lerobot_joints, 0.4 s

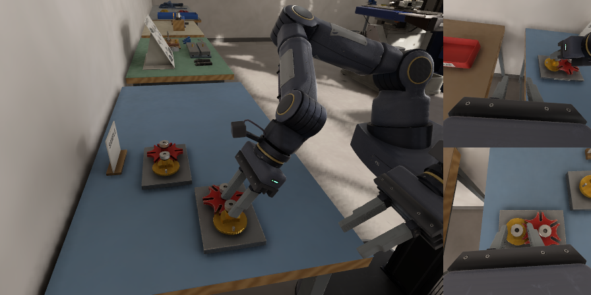R joints 8 68 49 88 74 -62 81, 616 -20 78, 55 -1 -84, -1 -100 0, 42. L joints -12 28 -7 138 14 -40 156, 476 160 139, 81 -9 -58, -10 -99 1, 38. Torso joints 511. Camera 759 355 465, -26 -81 -53, -96 29 2
{"right_j1.pos": 8.5, "right_j2.pos": 68.1, "right_j3.pos": 48.9, "right_j4.pos": 88.0, "right_j5.pos": 74.4, "right_j6.pos": -61.8, "right_j7.pos": 80.9, "right_grip.pos": 38, "left_j1.pos": -12.2, "left_j2.pos": 27.6, "left_j3.pos": -7.3, "left_j4.pos": 138.0, "left_j5.pos": 14.5, "left_j6.pos": -40.1, "left_j7.pos": 155.6, "left_grip.pos": 34, "t1.pos": 511.5}

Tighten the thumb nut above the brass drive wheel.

{"right_j1.pos": 13.9, "right_j2.pos": 70.0, "right_j3.pos": 56.0, "right_j4.pos": 79.1, "right_j5.pos": 95.0, "right_j6.pos": -60.4, "right_j7.pos": 31.9, "right_grip.pos": 38, "left_j1.pos": -12.2, "left_j2.pos": 27.6, "left_j3.pos": -7.3, "left_j4.pos": 138.0, "left_j5.pos": 14.5, "left_j6.pos": -40.1, "left_j7.pos": 155.6, "left_grip.pos": 34, "t1.pos": 511.4}
